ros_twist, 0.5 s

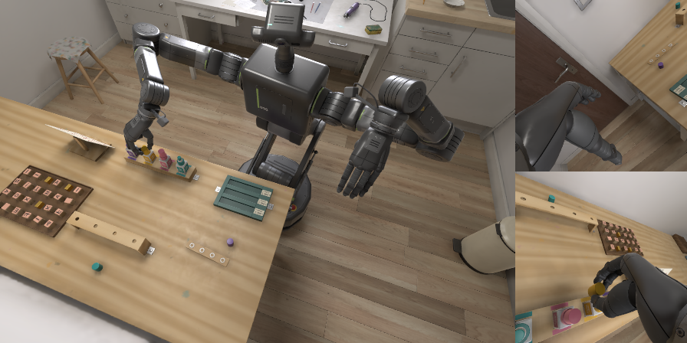R 491 -318 152, 1 1 -100, 88 -47 0, 15, tips 16 33 124, 24 64 125, 6 61 125, -10 40 60, -21 39 54. L 349 351 336, 0 0 -100, -100 0 0, 96, tips 15 12 123, 21 -106 124, 4 -106 125, -13 -107 122, -28 -104 102. Base. Camera 797 314 901, -48 -26 -84, -50 86 2

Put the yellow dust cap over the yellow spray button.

right_twist: {linear: {x: -0.036, y: -0.064, z: -0.008}, angular: {x: 0.00, y: -0.01, z: -0.32}}
right_gripper: {position: 0.000}
right_thumb: {thumb_x: 0.000, thumb_y: 0.000, thumb_z: 0.000}
right_index: {index_x: 0.000, index_y: 0.000, index_z: 0.000}
right_middle: {middle_x: 0.000, middle_y: 0.000, middle_z: 0.000}
right_ring: {ring_x: 0.000, ring_y: 0.001, ring_z: -0.003}
right_little: {little_x: -0.001, little_y: 0.002, little_z: -0.001}
left_twist: {linear: {x: 0.000, y: 0.000, z: 0.000}, angular: {x: 0.00, y: 0.00, z: 0.00}}
left_gripper: {position: 0.096}
left_thumb: {thumb_x: 0.000, thumb_y: 0.000, thumb_z: 0.000}
left_index: {index_x: 0.000, index_y: 0.000, index_z: 0.000}
left_middle: {middle_x: 0.000, middle_y: 0.000, middle_z: 0.000}
left_ring: {ring_x: 0.000, ring_y: 0.000, ring_z: 0.000}
left_little: {little_x: 0.000, little_y: 0.000, little_z: 0.000}
cmd_vel: {linear: {x: 0.000, y: 0.000}, angular: {z: 0.000}}
